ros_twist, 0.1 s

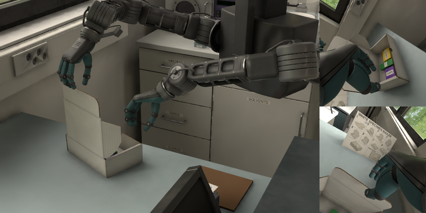R 672 -156 301, 7 0 -100, 99 14 7, 31, tips 15 24 125, 21 69 125, 4 70 125, -12 70 121. L 525 -40 152, 37 1 -93, -34 93 -12, 31, tips 15 -24 124, 21 -70 125, 4 -70 125, -12 -70 122. Base. Camera 1294 1048 859, -55 -71 -43, -79 62 -1

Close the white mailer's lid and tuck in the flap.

right_twist: {linear: {x: 0.000, y: 0.000, z: 0.000}, angular: {x: 0.00, y: 0.00, z: 0.00}}
right_gripper: {position: 0.031}
right_thumb: {thumb_x: 0.000, thumb_y: 0.000, thumb_z: 0.000}
right_index: {index_x: 0.000, index_y: 0.000, index_z: 0.000}
right_middle: {middle_x: 0.000, middle_y: 0.000, middle_z: 0.000}
right_ring: {ring_x: 0.000, ring_y: 0.000, ring_z: 0.000}
left_twist: {linear: {x: -0.011, y: -0.017, z: -0.074}, angular: {x: 0.54, y: -0.27, z: -0.94}}
left_gripper: {position: 0.030}
left_thumb: {thumb_x: 0.000, thumb_y: 0.000, thumb_z: 0.000}
left_index: {index_x: 0.000, index_y: 0.000, index_z: 0.000}
left_middle: {middle_x: 0.000, middle_y: 0.000, middle_z: 0.000}
left_ring: {ring_x: 0.000, ring_y: 0.000, ring_z: 0.000}
cmd_vel: {linear: {x: 0.000, y: 0.000}, angular: {z: 0.00}}
